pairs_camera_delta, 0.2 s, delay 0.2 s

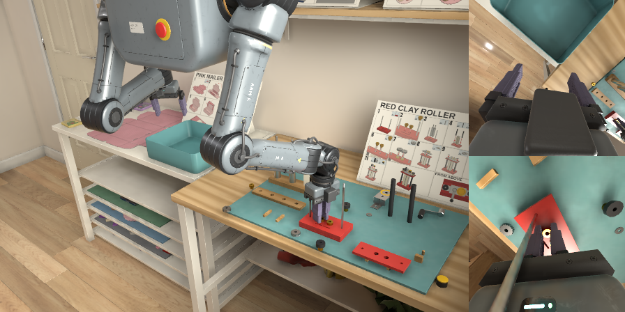R 262 183 1298, 5 88 47, 86 -28 42, 18. L -236 -166 1595, 13 76 64, 98 1 -21, 94. Base. Camera 783, -7 -90 -43

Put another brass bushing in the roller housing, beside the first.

R: position x=+0 y=+1 z=+1 grip=+15 | base forward=+0 left=+0 turn_left=+0.0
